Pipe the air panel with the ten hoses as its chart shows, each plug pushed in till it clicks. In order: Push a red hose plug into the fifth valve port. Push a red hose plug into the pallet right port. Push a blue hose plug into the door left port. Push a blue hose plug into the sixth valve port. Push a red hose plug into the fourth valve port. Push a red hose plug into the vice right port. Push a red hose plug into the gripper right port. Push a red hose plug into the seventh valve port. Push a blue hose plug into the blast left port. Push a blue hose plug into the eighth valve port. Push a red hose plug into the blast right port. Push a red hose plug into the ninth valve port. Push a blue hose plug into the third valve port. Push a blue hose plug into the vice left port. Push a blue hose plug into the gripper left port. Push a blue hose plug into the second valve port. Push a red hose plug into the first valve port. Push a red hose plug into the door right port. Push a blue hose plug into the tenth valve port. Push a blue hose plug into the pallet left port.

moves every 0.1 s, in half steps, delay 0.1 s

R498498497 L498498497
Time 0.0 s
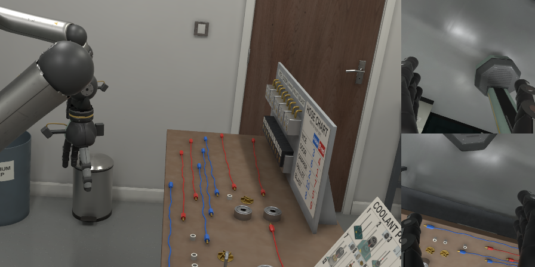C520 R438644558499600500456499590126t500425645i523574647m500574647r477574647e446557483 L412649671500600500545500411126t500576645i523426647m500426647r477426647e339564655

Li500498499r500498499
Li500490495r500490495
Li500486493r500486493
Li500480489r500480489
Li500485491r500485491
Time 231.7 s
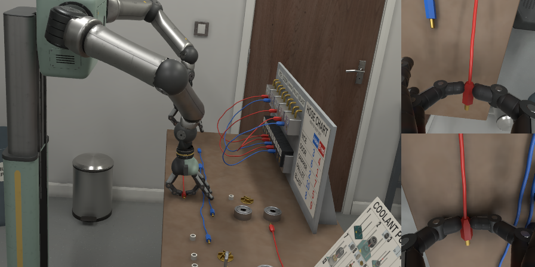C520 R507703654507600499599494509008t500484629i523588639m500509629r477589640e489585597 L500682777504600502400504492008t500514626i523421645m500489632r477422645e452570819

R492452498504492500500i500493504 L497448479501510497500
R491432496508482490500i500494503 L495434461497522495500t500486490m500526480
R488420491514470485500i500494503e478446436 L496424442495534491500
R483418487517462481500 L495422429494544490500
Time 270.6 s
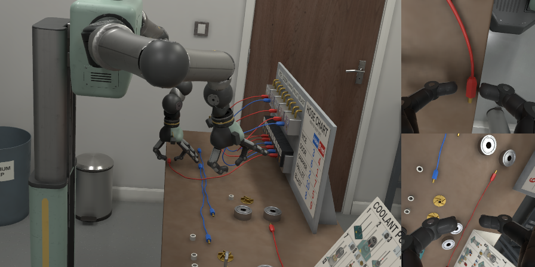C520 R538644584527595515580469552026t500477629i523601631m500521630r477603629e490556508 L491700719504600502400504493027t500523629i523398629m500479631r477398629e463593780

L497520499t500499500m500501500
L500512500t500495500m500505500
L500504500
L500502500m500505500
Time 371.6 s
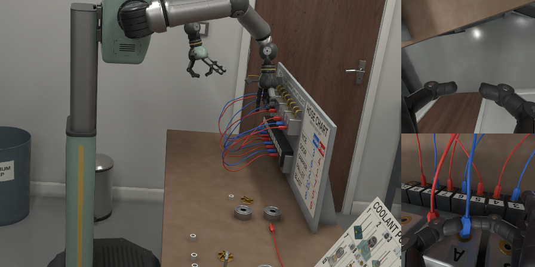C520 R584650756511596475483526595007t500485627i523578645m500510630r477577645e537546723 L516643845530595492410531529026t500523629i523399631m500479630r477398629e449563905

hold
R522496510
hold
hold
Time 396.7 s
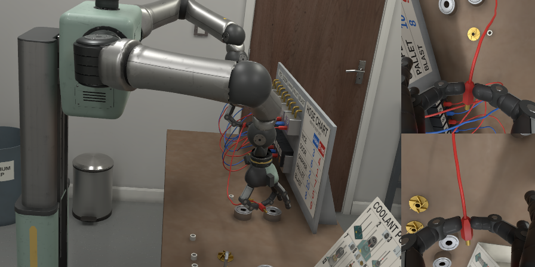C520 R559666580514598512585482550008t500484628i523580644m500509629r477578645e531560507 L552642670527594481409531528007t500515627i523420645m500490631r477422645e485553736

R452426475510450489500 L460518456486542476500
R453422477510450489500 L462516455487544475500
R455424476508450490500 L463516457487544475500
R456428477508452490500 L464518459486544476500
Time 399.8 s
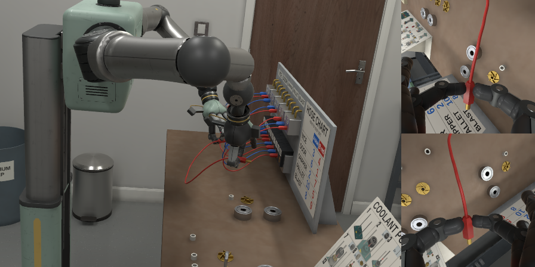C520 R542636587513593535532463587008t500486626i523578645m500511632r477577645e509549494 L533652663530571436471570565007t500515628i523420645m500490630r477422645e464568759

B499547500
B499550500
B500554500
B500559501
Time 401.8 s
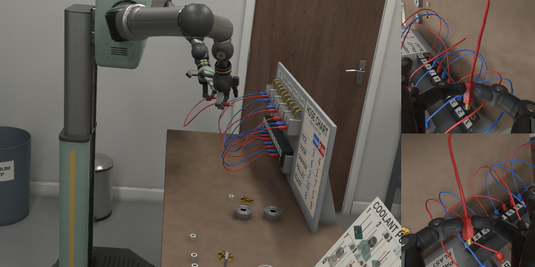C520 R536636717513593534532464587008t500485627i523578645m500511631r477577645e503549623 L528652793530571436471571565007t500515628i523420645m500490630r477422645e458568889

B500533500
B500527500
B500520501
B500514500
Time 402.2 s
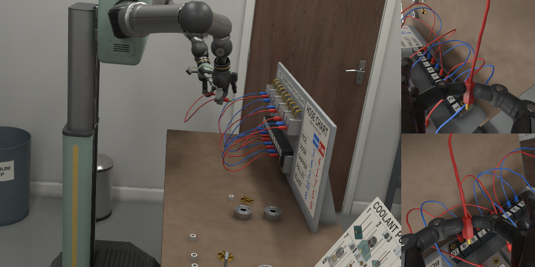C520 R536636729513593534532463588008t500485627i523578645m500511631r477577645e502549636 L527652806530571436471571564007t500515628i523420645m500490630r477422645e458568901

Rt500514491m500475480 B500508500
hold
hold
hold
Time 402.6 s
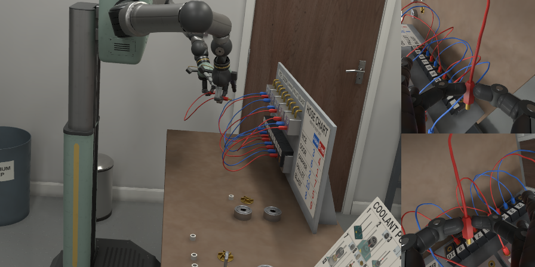C520 R536636731513593534532463587008t500485627i523578645m500511631r477577645e502549638 L527652807530571436471571565007t500515628i523420645m500490630r477422645e458568903

hold
hold
R502498508497498499500 L502502508497502499500
R511500519496494500500 L511504519496506498500
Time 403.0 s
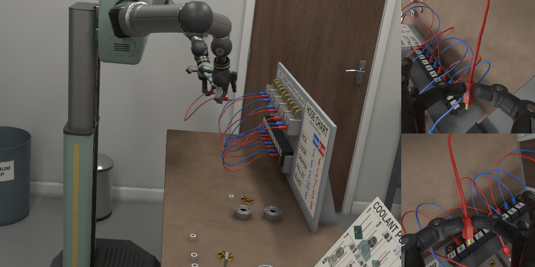C520 R536636731513593534531464588008t500485627i523578645m500511631r477577645e503549639 L527652808530570436471571564007t500515628i523420645m500490630r477422645e457569903

R531500544491486501500 L530512543491512496500
R550502568487478501500 L548522565485518495500
R563504586482474501500 L563536567484520493500
R568504595479470501500e572472648 L579546558481522492500
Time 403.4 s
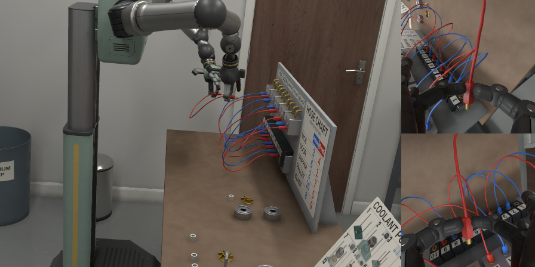C520 R546637745507596526518473595008t500485627i523578645m500511631r477577645e518545659 L537657819524563426482578560007t500515628i523420645m500491630r477422645e461570902

R570504593481470500500 L586554535481522492500
R568506583483474499500 L590560514484520493500
R566514563487480498500 L592560501487518494500
R566524544492486498500 L592556494490514494500
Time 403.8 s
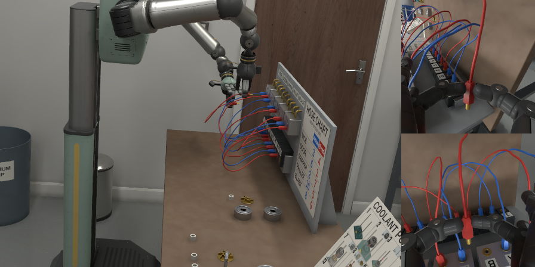C520 R562640764502599514498486599008t500485627i523578645m500511631r477577645e527543689 L558670825514551415495586551007t500515628i523420645m500491630r477422645e484580891

R564534525495492499500t500514492m500475479 L586546484493508497500
R556538511 L574536472498502497500
R537532504 L553524452
R519522500e502514522 L533516434502498499500
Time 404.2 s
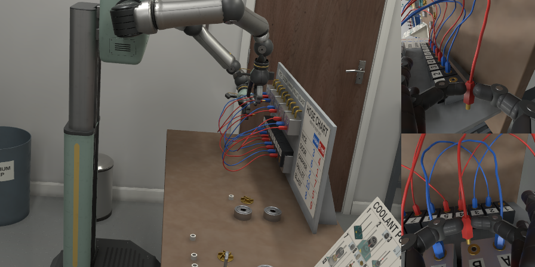C520 R574648768501599512494488599008t500485627i523578645m500510630r477577645e529549702 L574678818511548413499588548007t500515628i523420645m500491630r477422645e498592876

R504508500 L514508422
R499502498 L503504415
R498500497502500499500 L500504421
L501506434e519508473
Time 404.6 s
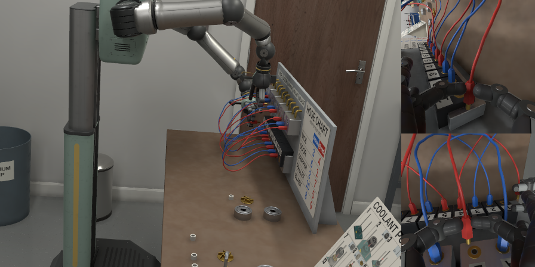C520 R575649768502599512494488599008t500485627i523578645m500510630r477577645e529549703 L577680801511548413499587549007t500515628i523420645m500491630r477422645e502595870

L499504452
R497498499 L498502469
L495500484
L496498493
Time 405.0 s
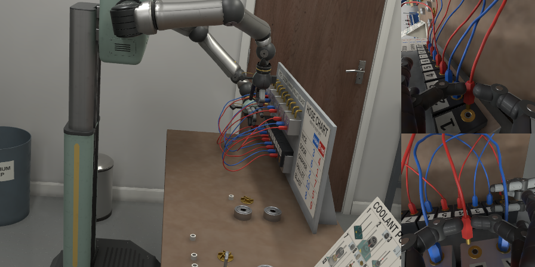C520 R575650768502599512494488599008t500485627i523578645m500510630r477577645e529549703 L577682794511549413499587549007t500515628i523420645m500491630r477422645e504595867

hold
hold
hold
hold
R508498505500500496500 L496496509498500501500
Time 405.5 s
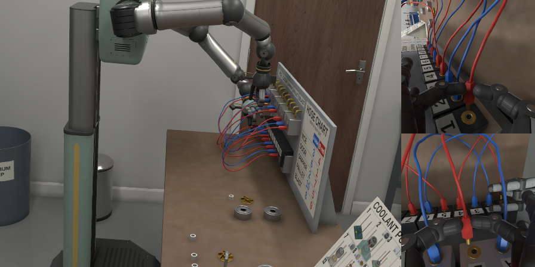C520 R575649768502599512494488599008t500485627i523578645m500510630r477577645e529549703 L577682794511549413499587549007t500515628i523420645m500491630r477422645e504595867

R518498510500502493500 L496492516
R520498509 L503494512
R514498503 L510496501
R511502498 L512500493501502502500
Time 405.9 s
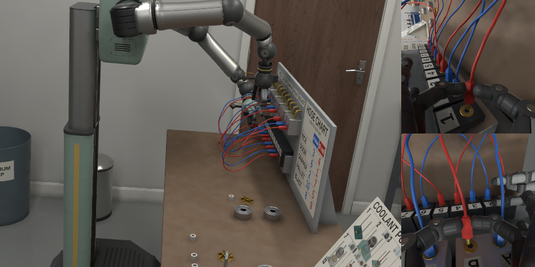C520 R579649770505599512495488599008t500485627i523578645m500510630r477577645e529550707 L577681796511548413498588548007t500515628i523420645m500491630r477422645e504595867

R511504496 L511502491t500485490m500523482
R510506497 L508502490
R508504498 L508500493
R511502498 L508498498
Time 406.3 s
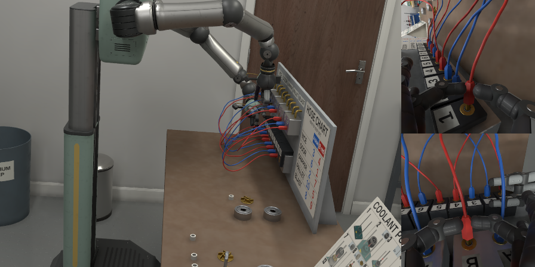C520 R581651770505599513495488599008t500485627i523578645m500510630r477577645e529552708 L580681795510548413498588548007t500515628i523420645m500491630r477422645e506596864

R513500499 L509498499500498500500
R514496501501496497500 L512496504501496497500
R516492504500492496500 L514494508501496497500
R515494502500494496500 L512494509
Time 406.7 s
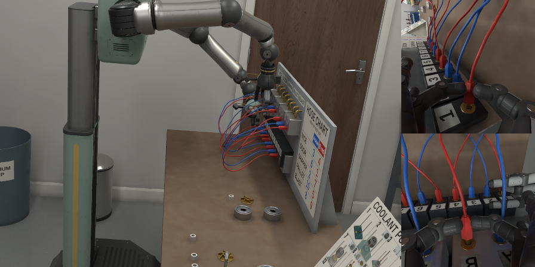C520 R581650770506599513492488599008t500485627i523578645m500510630r477577645e529551709 L581681796512548413498588548007t500515628i523420645m500491630r477422645e506597864

R513496502
L507498503501498497500
hold
hold
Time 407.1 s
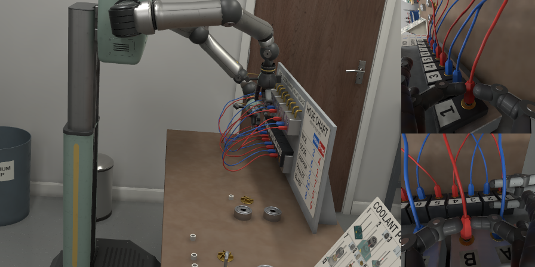C520 R582650771507599513490488599008t500485627i523578645m500510629r477577645e529551709 L581681796513548413498588548007t500515628i523420645m500491630r477422645e506597864

hold
hold
R513496506500492493500 L510496506501494497500
R518494510500486488500 L514496508500490496500
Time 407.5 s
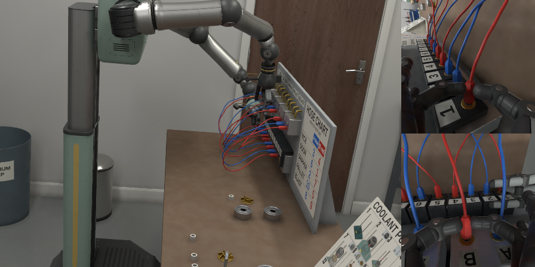C520 R582650771508599513489488599007t500485627i523578645m500510629r477577645e529551709 L581681796513548413498588548007t500515628i523420645m500491630r477422645e505597864

R521492511m500477482 L517494509500492496500
R521494508 L521496508
R521496508 L523496507
R523498507 L525496506
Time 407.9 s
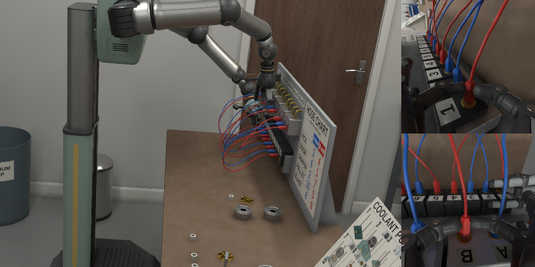C520 R583649771511599513484489598008t500484628i523578645m500509629r477577645e529551709 L582681796517548414497588548007t500515628i523420645m500490630r477422645e505598864

R526496508 L526496508
hold
R523496507 L527494510
L525494511
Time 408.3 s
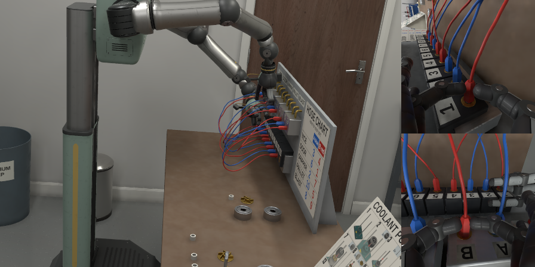C520 R584649771511599513483489598008t500484628i523578645m500509629r477577645e529551710 L582681796517548414497588548007t500515628i523420645m500490630r477422645e505598864

R520496509 Lm500524481
L519496508
hold
hold
hold
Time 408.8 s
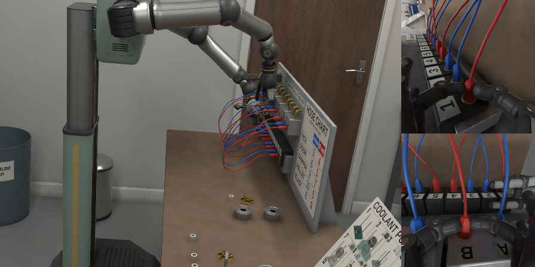C520 R584649771511599513483489598008t500484628i523578645m500509629r477577645e529551710 L583681796517548414497588548008t500515628i523420645m500490630r477422645e505598863

hold
L516496507
R520496507 L515496505
L513496506
R520498507
hold
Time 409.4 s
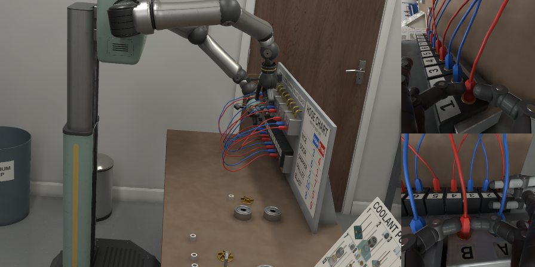C520 R584649771511599514483488598008t500484628i523578645m500509629r477577645e529551710 L583681796517548414497588548008t500516628i523420645m500490630r477422645e505598864

R521500508
hold
R521502508
R521504508
R521506508
R522504506
hold
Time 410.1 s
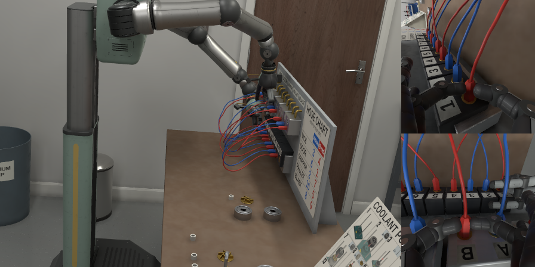C520 R584649771511598514483488598008t500484627i523578645m500509628r477577645e529551709 L583681796517548414498588548008t500516628i523420645m500490630r477422645e505598864

R522502506
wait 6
R517500506 L510496506
R515500505 L508498505
R508502505 L502498503
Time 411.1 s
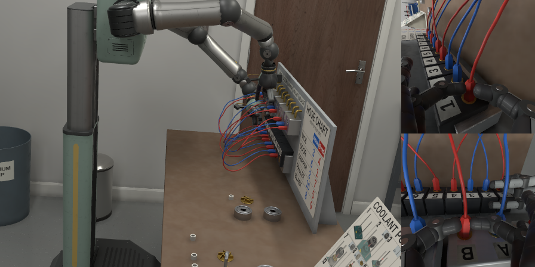C520 R584649771511598514483488598008t500484627i523578645m500509628r477578645e529551709 L583681796517548414498588548008t500516628i523420645m500490630r477422645e505598864

R499502503t500512493m500482488 L498498501t500488493m500519486
R497502502t500504498m500493497 L497498502t500496498m500507496
R497502502t500499500m500499500 Lt500501500m500501500
R495500503m500501500 L496496505m500499500
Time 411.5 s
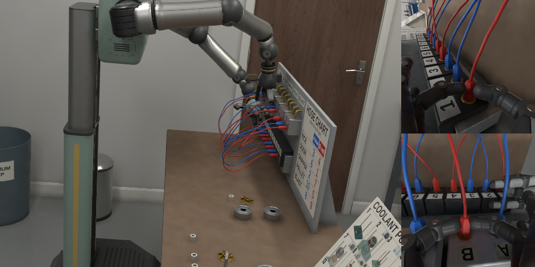C520 R584649771512598514483488598009t500482628i523578645m500509629r477578645e529550707 L583681797518548414498588548009t500516628i523420645m500490631r477422645e504597866

R492500502 L494494510t500501500
R481496500t500500499m500501500 L488488523t500501500
R465488500m500501500 L479480538t500502500m500499500
R449472496t500496500i500502499m500505500r500502499e496472477 L462474558t500505500i500490494m500493500r500489494
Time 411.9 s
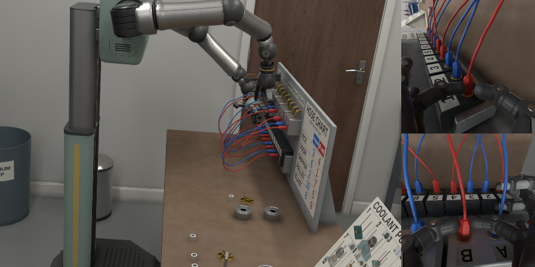C520 R581649771511598513483489598012t500481627i523578645m500510629r477576646e529549705 L582679802518548414498588548010t500517628i523420645m500489631r477422645e502594871

R437454491t500494501i500512494m500510501r500511494e492460467 L450474572t500508500i500487492m500490500r500484491
R435438481500502500500t500495501i500517491r500519489e489456458 L443476580t500506501i500487492r500484490
R439432464499506503500t500501501i500516490m500503501r500519488 L440476582t500502501i500487491r500486490
R454436434499516503500t500499501i500512491m500503501r500515490 L439466578504496502500i500490492r500490493e447454555
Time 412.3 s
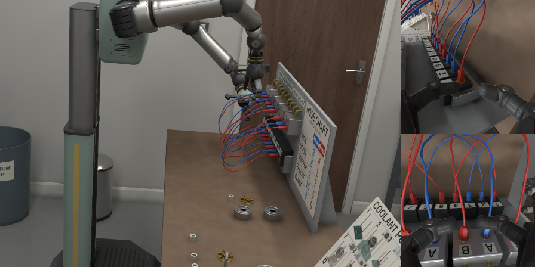C520 R567636767512598513485489598024t500477628i523593637m500519630r477592637e526539695 L569674820519548414498588548026t500523629i523405636m500480631r477405635e491587884

R466446408499524505500t500496501i500508493m500506501r500510493 L440454564509490507500i500493494
R472450391499530505500t500491502i500507495m500509501 L438430541515478514500i500496497r500496497
R474454383499534505500t500489501m500511500r500502498 L432408522523468519500i500497498
R473454381499534505500t500488505m500512504e460478414 L427394511527464521500i500496496
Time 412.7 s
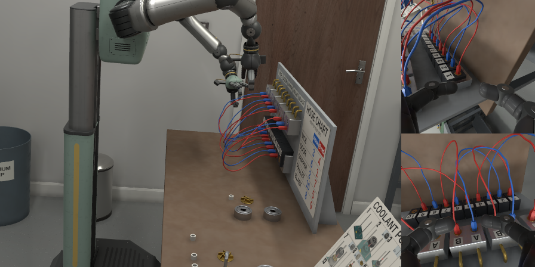C520 R561625745511599510507489599038t500471630i523602630m500527631r477602630e520533674 L556660830527559424481581556026t500523629i523399631m500479631r477397629e471572899

R474454383498534508500t500488509m500512509r500501499e455478420 L427388506528460523500i500498498
R475454384498534508500t500489512m500511512e449478423 L430386504529458525500i500498498
R477456383497534507500t500489511m500508510e443470432 L435390504528460528500i500497497
R479456382497534507500t500489507m500511507e436466436 L437390503528460528500
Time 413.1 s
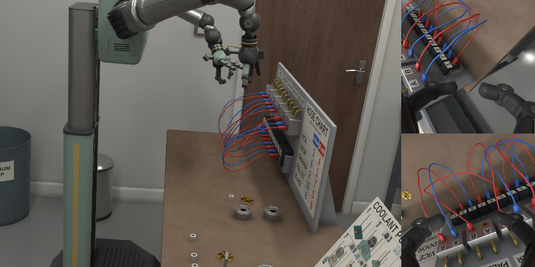C520 R556615720509599506533491594067t500457641i523602629m500541643r477603629e508527655 L541636832535578448450562560026t500523629i523400631m500479631r477397629e450565904

R479456382497536507500t500489504m500511504e433470442 L435390504529460525500
R477456383497534507500t500489501m500512502e435480446 L435392504529460525500i500496497
R477456388499532505500t500488500m500511500e436480455 L441400503528462523500i500497498
R481464406498528504500t500488500m500512500e448484468 L459426501520472518500
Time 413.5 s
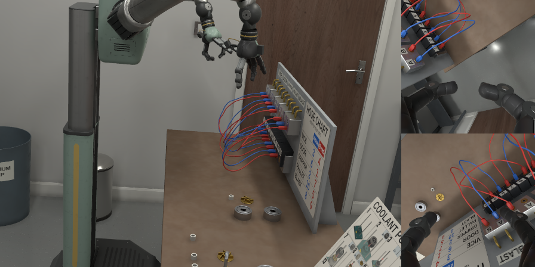C520 R551605694506600503556494582095t500443645i523602629m500555647r477603629e492522642 L527613835532592477424540551026t500522629i523398630m500479631r477397629e454557903

R485472428498522504500t500489500m500512500e465494477 L475454501513482513500e538450486
R487478443498518504500t500488500m500512500e475498482 L482470501508488509500e520446486
R492482458498512504500t500490501m500511500e483494491 L489480502506494506500e508458490
R492488475498508501500t500494501e490492499 Le504478495
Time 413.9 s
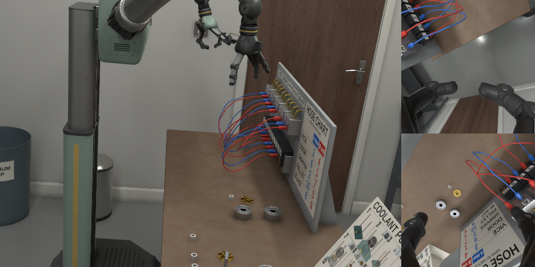C520 R549601680504600502567496574124t500429645i523602629m500571647r477603629e485521637 L522606835528595487417531545026t500522629i523399630m500479631r477397629e458547901

R495492487t500495499 L496498500
R496496498t500497499
hold
R498500501
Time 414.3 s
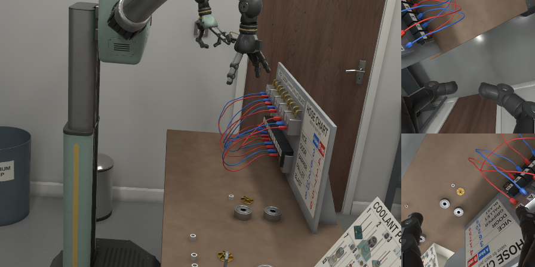C520 R548600679504600501569496572126t500425645i523602629m500574647r477603629e484520637 L522606835528595487416531545026t500522629i523399630m500479631r477397629e458546901

hold
hold
hold
R497498502 L496498500
hold
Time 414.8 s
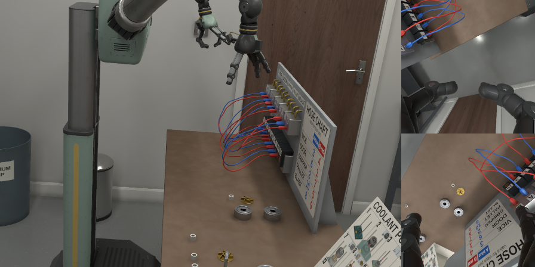C520 R548600679504600501569496572126t500424645i523602629m500574647r477603629e484520637 L522606835528595487416531546026t500522629i523399630m500479631r477397629e458546901

hold
hold
L497496499
R497488499e505488504 L497488499e502488499
R497472499e505472504 L497472499e502472499
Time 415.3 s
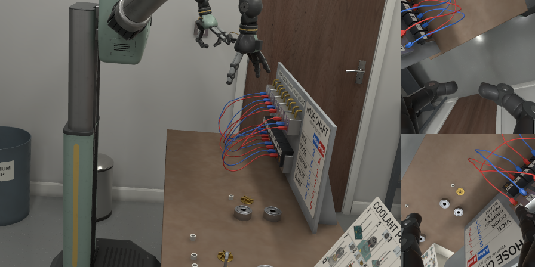C520 R549599679504600501569497573126t500424645i523602629m500574647r477603629e484519637 L522605835528595487416531545026t500522629i523399630m500479631r477397629e457545901

R497460499e505460504 L497462499e503462498
R497460499e504458502 L497460499e504458500
R497466499e504464502 L497466499e502464499
R497482499e504480502 L497480499
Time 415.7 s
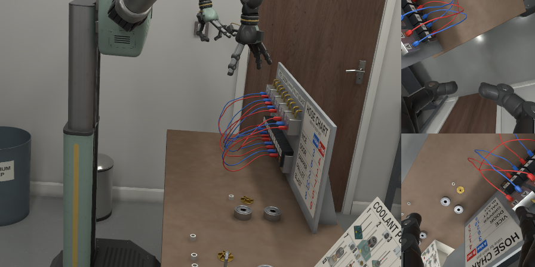C520 R549591679504600501569496573126t500424645i523602629m500574647r477603629e484511637 L522597835528595487416531545026t500522629i523399630m500479631r477397629e457537901

Re504496502
hold
hold
R497496499
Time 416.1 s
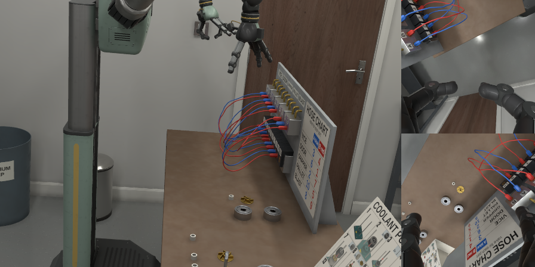C520 R549590679504600501569496572126t500424645i523602629m500574647r477603629e484511637 L522596835528595487416531546026t500522629i523399630m500479631r477397629e457536901

hold
B500498502
B502491507
B504482514
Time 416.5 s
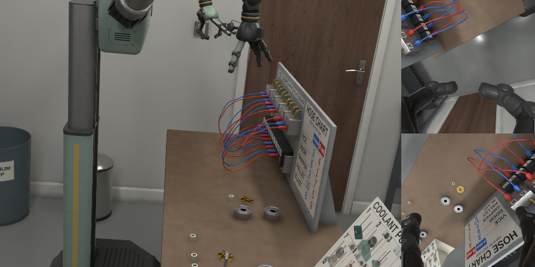C520 R549590680504600501568497573126t500424645i523602629m500574647r477603629e486510636 L521596836528595487416531545026t500522629i523399630m500479631r477397629e456536900

B505473520
B507465525
B509457531
B510451536
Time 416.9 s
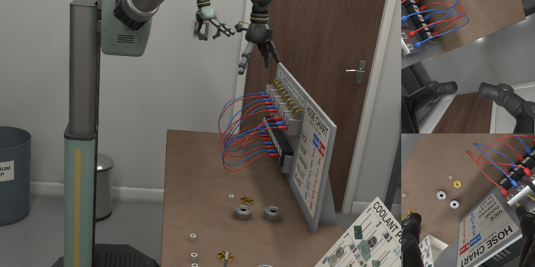C520 R559590674504600502562496578126t500424645i523602629m500574647r477603629e499511626 L519596828529595489413531538026t500522629i523399630m500479631r477397629e450536887

B511446539
B513441543
B514438547
B514436548
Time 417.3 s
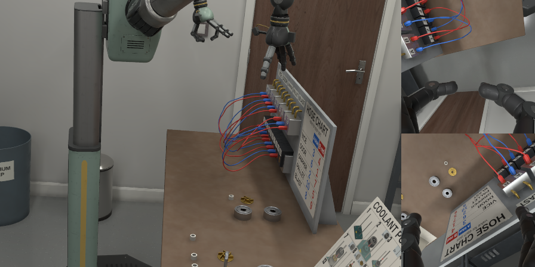C520 R576590668504600502551496586126t500424645i523602629m500574647r477603629e523510613 L516596815530595493409531526026t500522629i523399630m500479631r477397629e439536864

B514435547
L499498498 B515435548
B515436548
B513439545
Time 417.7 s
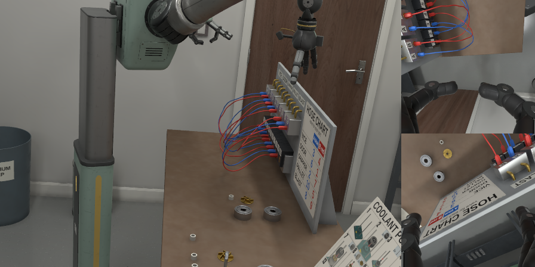C520 R597590663503600503538496592126t500424645i523602629m500574647r477603629e552510601 L516596799531595498406531513026t500522629i523399630m500479631r477397629e432536837

B512443542
B511448539
B510453535
B508460529
